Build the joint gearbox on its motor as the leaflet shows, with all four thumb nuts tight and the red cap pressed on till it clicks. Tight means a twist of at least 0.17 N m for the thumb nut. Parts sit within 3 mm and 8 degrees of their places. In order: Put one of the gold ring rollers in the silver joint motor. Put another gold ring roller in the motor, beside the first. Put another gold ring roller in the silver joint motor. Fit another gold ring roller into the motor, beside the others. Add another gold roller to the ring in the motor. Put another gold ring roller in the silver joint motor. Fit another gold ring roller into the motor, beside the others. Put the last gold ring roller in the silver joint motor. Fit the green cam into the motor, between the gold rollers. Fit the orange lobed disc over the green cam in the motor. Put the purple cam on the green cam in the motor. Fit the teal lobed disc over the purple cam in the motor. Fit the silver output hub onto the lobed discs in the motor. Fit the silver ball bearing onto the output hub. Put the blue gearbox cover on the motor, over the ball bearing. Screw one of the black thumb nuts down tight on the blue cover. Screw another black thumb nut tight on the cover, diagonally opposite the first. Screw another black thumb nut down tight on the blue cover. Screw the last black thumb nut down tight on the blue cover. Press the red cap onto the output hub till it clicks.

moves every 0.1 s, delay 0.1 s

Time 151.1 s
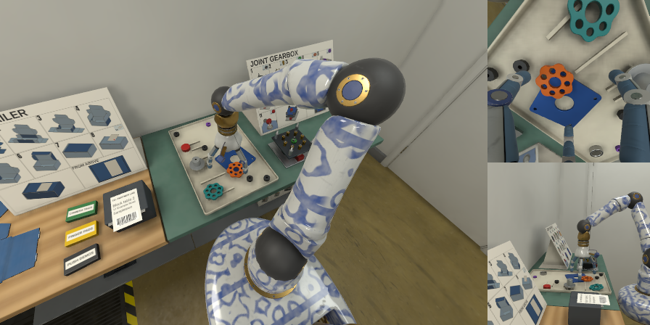C553 R493643359500600499425500566125t500431647i562536647m439535647e548544312

R501486498t500504500i491495500m510494500e497494489
R502489495500499499500t500504500i490495500m511494500e500495490
R505496492500497500500t500505500i490494500m511494500
R506503489500497500500t500507500i491494500m510494500
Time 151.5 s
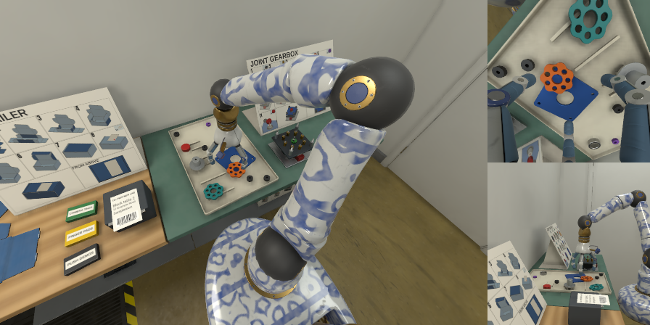C553 R493638358500600500424500565103t500437647i551530647m451529647e548542307

R507509487500497500500t500508500i490494500m504497500
R507512487500496500500t500508500i496498500m504497500
R506512489500496500500t500508500i496498500m503498500
R505510492t500503500i499500500m501500500
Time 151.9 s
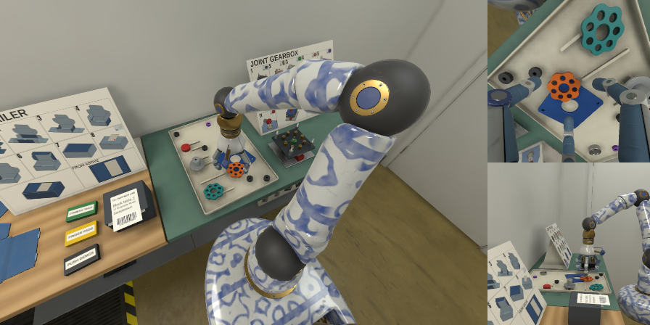C553 R496642353500600500420500561084t500447646i542524647m458524647e550541304

R503507495499499500500t500505500i488493498m512494499
R502505497t500502500i498499500m501500500
Rt500506499i494496499m506497499
Rt500502500i504502500m496502500
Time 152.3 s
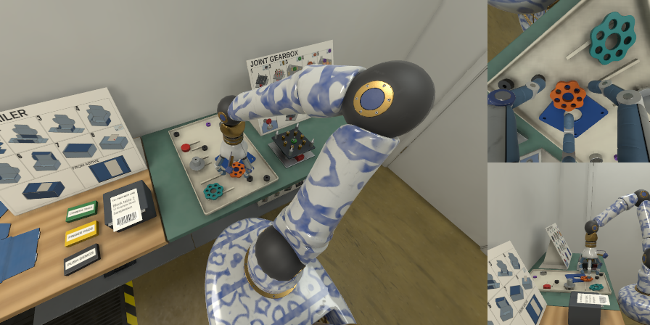C553 R497645350500600499419500559072t500452646i536521646m464521646e550542304

R500500500
hold
hold
hold
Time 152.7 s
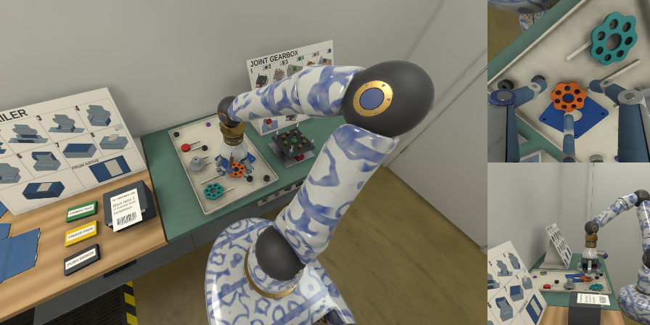C553 R497645350500600499420500559075t500454646i539523646m461523646e550542304

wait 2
Rt500511500i490494500m486508500
hold
Rt500508500
Ri496498500
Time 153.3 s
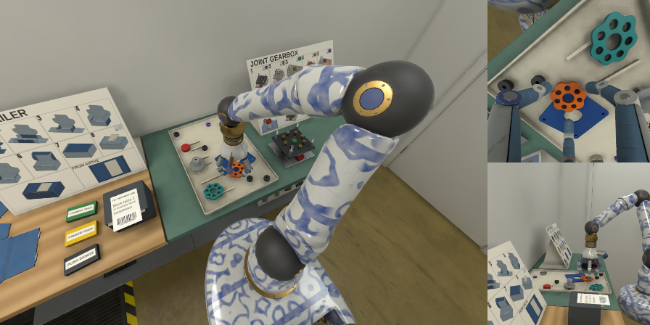C553 R497645350500600499420500559072t500463647i532518646m449529647e550542304

Rm498501500
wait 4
R500502501
R500505502
R499510501
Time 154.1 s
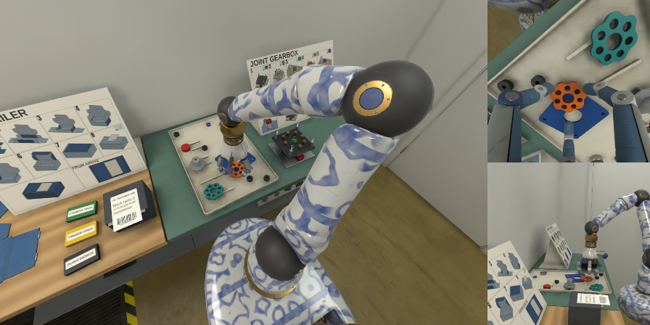C553 R497646351500600499420500559072t500464647i529517646m447531646e550542305

R500513500
R500510500501500500500
R500506500
hold
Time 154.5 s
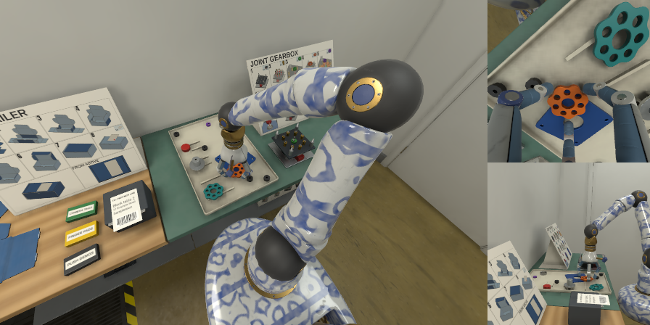C553 R497650351500600500420500559072t500464647i529517646m447531646e549543307

hold
R500500500
hold
Rt500503500i498499500m503498500
Rt500505500i496498500m505497500
Rt500505500
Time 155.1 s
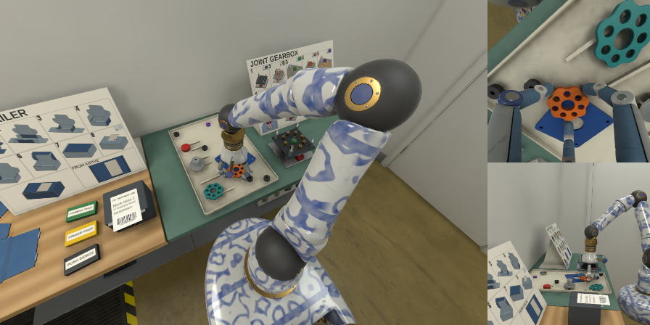C553 R497651351500600500420500559069t500466647i528516646m448530646e549543308

Rt500505500i497498500m505497500
Rt500501500i499500500m501500500
Rt500503499i496498499m505497500
Rt500506498i493496498m508495500
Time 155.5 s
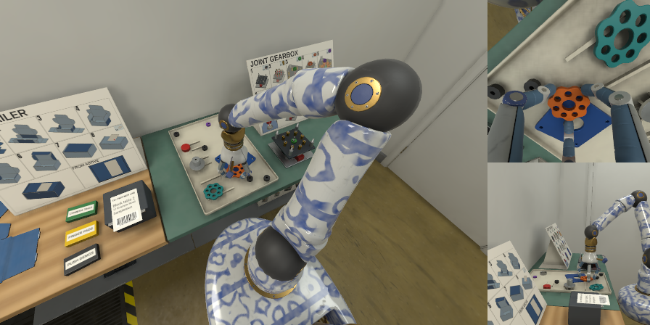C553 R497651351500600500420500559064t500469647i526515646m450529646e549543308

hold
Ri493496498m508495500
hold
R500499500
R500497500
R500494500
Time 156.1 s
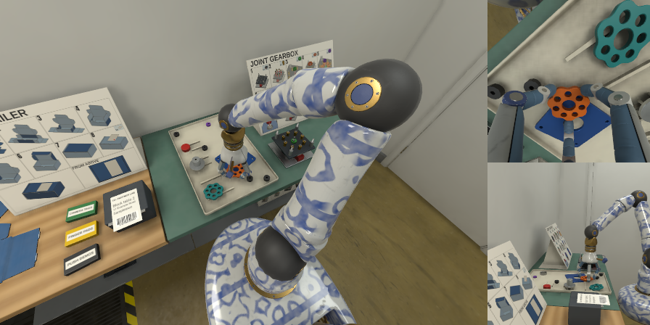C553 R497650351500600500420500559062t500469646i525515646m451528646e550543307

R500492500
R501490500
R503482501500502500500
R506475503500504500500
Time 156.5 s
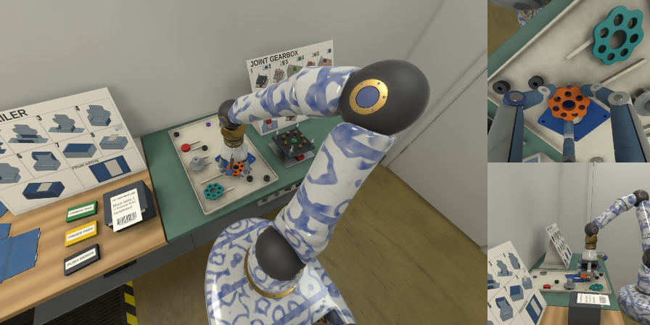C553 R498647351500600500420500560062t500469646i525515646m451528646e550542305

R518471509499507500500
R531471516499510500500
R539472520500512500500
R541475520500513499500
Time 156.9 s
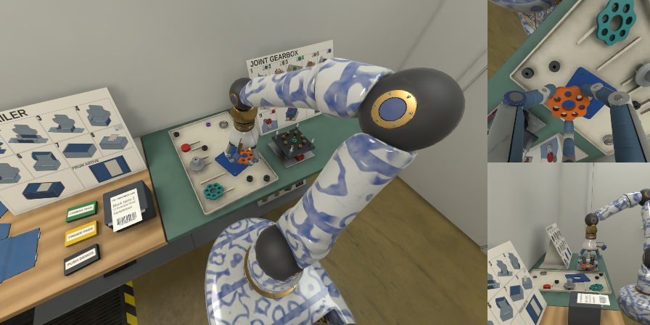C553 R507634356499600500428499569062t500469646i525515646m451528646e553541298

R543476522500514499500
R543478522500515499500e510503496
R545483523500515499500
R546490524500514499500
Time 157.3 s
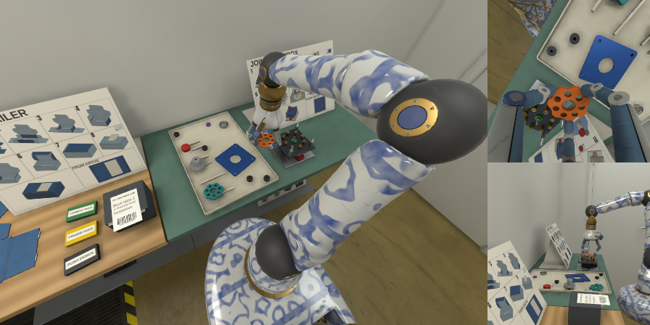C553 R528623367499600500446500584062t500469646i525515646m451528646e560542294

R547496524500514500500
R545501523500513499500
R538507519500510499500
R528512515501508499500
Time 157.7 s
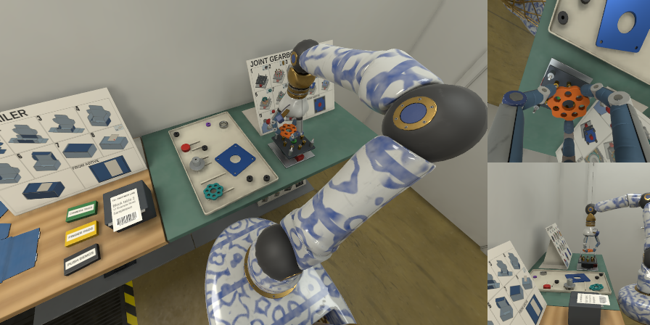C553 R547624376499600499463501593062t500469646i525515646m451528646e565546298

R518513509501506499500
R507512504
hold
R500502500
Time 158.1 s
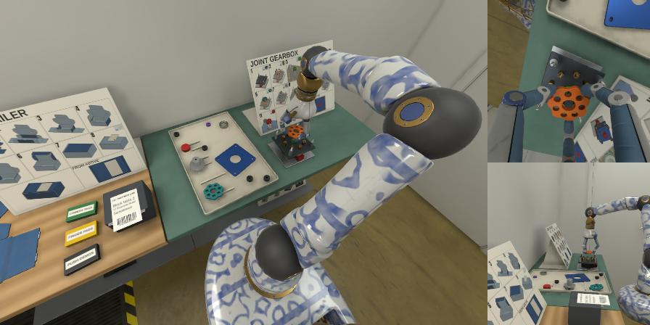C553 R552628379500600499468500595062t500469646i525515646m451528646e568548300

hold
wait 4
R501501500
R501503500501499501500
R501507499
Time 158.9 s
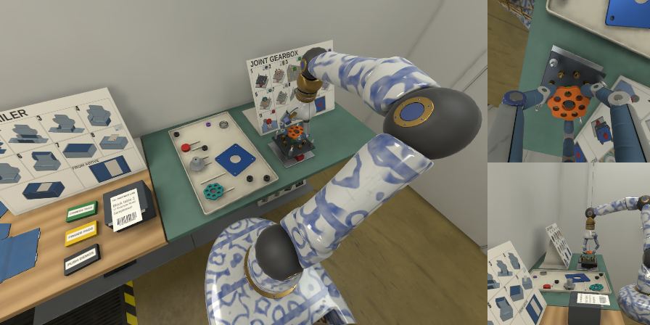C553 R552629379499600500467499594062t500469646i525515646m451528646e568549300

R501511499
R500514500
R500513501
R500507500i494495497m508495500
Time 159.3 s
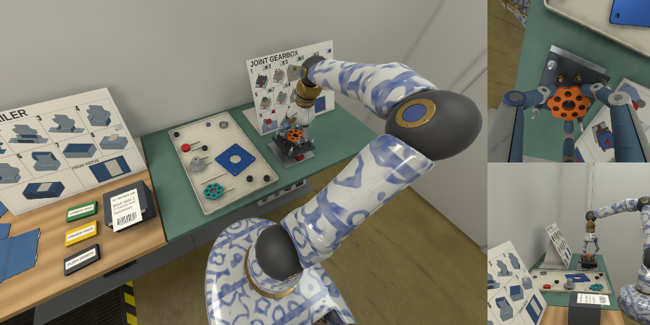C553 R552635379499600500467499594062t500469646i525515646m451528646e570550301

hold
hold
R500500500
hold
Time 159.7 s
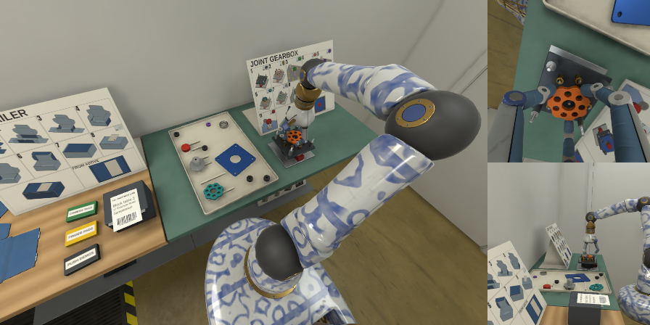C553 R552636378499600501467499594061t500469647i525514646m452528646e570550301

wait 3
R500500500499501499500
R500500500499501498500
R499500501499501498500
R500501500
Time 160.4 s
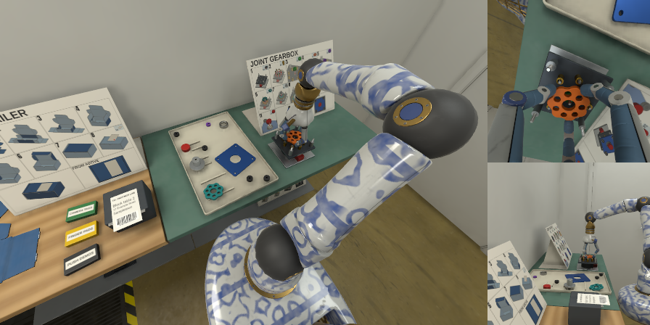C553 R552636379501600499468501595061t500469647i525514646m452528646e569550303

R500503500
R500504500
R500507500
R500509500i494497498m507494500
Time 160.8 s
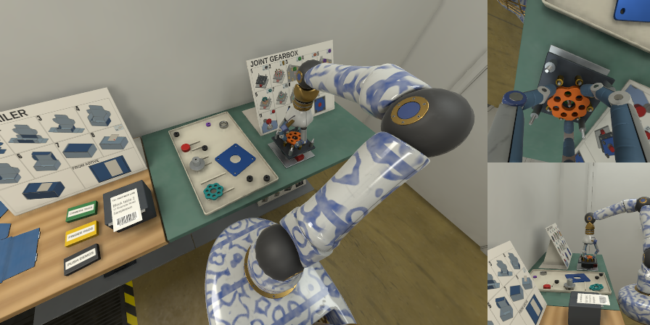C553 R552637379501600499468501595061t500469647i526514646m452528646e569550303

R500507500
R500504500
R500502500
hold
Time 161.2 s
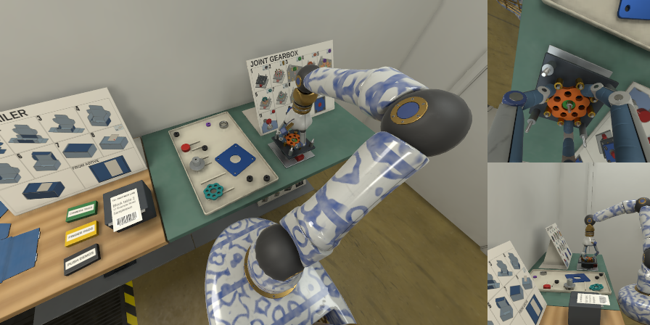C553 R552640378501600499468501595061t500469647i525515646m451527646e570551304

hold
Rt500497500i502501500m496502500
Rt500496500
Rm496503500
Ri502501500m496502500
Ri502501500m498502500
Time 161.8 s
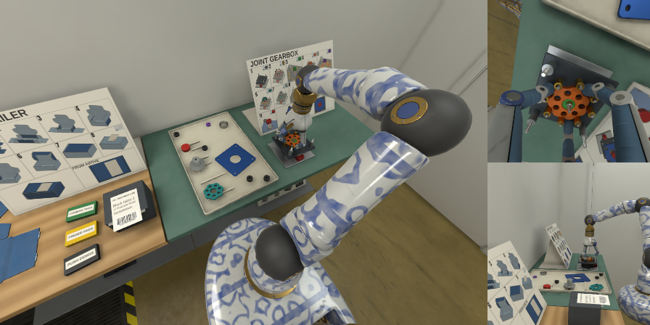C553 R552640379501600499468501595070t500465647i528516646m446530647e570551304

Rm500501500
Rt500499500i501501501
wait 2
R500495500
R500490500i501500500
R499484500
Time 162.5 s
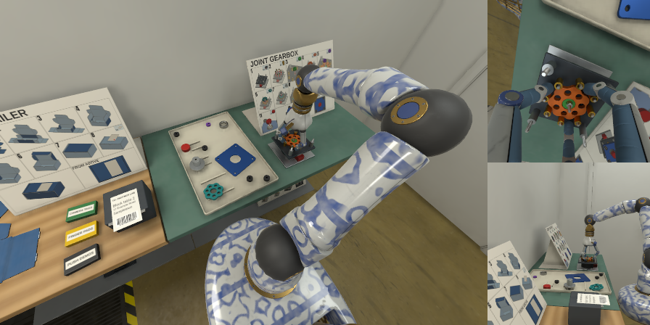C553 R552639379501600499468501595072t500464647i529517647m446531647e569551303

R499480500
R500478500
R500480500
R500488499i499500500
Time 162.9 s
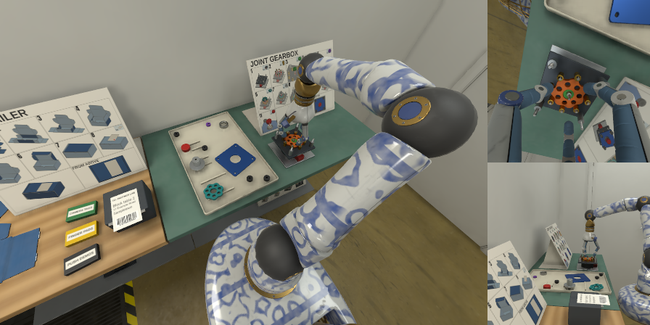C553 R552630379501600499468501595072t500464647i530517647m446531647e567548301

hold
hold
hold
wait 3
R497493501t500506500i495497500m505497500
